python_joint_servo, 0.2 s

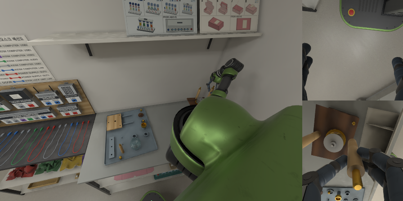R joints 85 61 66 35 -105 131, 192 -885 1141, -4 2 -100, -94 35 4, 11, tips 0 -14 145, 12 15 146, -12 13 146. L joints 0 -55 130 0 -108 0, 73 219 742, 13 0 -99, -99 0 -13, 126, tips 0 75 145, 12 -74 147, -12 -74 147. Torso joints 602. Base. Head -47 41. Camera 88 -65 1616, 52 -55 -65, -73 -68 0
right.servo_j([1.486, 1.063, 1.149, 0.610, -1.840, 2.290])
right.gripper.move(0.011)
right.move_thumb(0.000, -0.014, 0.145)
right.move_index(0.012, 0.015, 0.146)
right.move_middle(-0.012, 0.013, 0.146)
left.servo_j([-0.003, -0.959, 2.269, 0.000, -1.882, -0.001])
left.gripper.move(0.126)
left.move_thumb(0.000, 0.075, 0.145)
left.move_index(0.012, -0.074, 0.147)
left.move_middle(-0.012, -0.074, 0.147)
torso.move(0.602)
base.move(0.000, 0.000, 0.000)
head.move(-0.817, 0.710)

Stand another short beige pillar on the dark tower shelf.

right.servo_j([1.520, 1.115, 0.959, 0.582, -1.725, 2.225])
right.gripper.move(0.000)
right.move_thumb(0.000, -0.002, 0.140)
right.move_index(0.012, 0.002, 0.141)
right.move_middle(-0.012, 0.005, 0.143)
